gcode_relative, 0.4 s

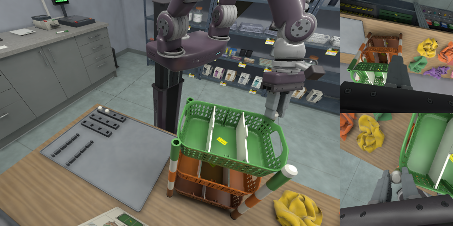R 540 -199 383, 31 -18 -93, -51 -86 -1, 23. L 416 -1 480, 13 -34 -93, 93 37 -1, 0. Base. Camera 567 -671 680, -52 51 -68, 67 74 5

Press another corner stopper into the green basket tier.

T1 G91 G1 X-0.5 Y0.5 Z-10.2 A0.0 B0.0 C0.0 S1.3
T2 G91 G1 X-1.0 Y0.2 Z0.3
